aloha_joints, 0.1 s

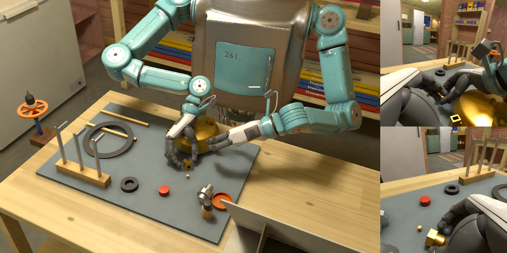R joints 73 32 -94 120 16 -97 159, 506 -96 32, 49 42 -77, 57 -82 -8, 32, tips 15 23 124, 21 71 125, 4 70 125. L joints 36 23 -33 109 70 -64 26, 442 -10 87, -35 -67 -65, -85 53 -8, 66, tips 15 -6 124, 21 -87 125, 4 -88 125. Torso joints 287. Base. Camera 1243 112 792, -75 -20 -64, -27 96 1
[0.634, 0.402, -0.575, 1.898, 1.221, -1.111, 0.461, 0.69, 0.015, -0.006, 0.124, 0.021, -0.087, 0.125, 0.004, -0.088, 0.125, 1.282, 0.555, -1.640, 2.101, 0.271, -1.687, 2.775, 0.34, 0.015, 0.023, 0.124, 0.021, 0.071, 0.125, 0.004, 0.070, 0.125, 0.287, 0.000, 0.000, 0.000]

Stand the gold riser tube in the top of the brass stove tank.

[0.635, 0.402, -0.575, 1.898, 1.221, -1.111, 0.461, 0.69, 0.015, -0.007, 0.125, 0.021, -0.087, 0.125, 0.004, -0.086, 0.125, 1.270, 0.553, -1.631, 2.097, 0.269, -1.690, 2.771, 0.24, 0.016, 0.028, 0.124, 0.021, 0.066, 0.125, 0.004, 0.065, 0.125, 0.287, 0.000, 0.000, 0.000]
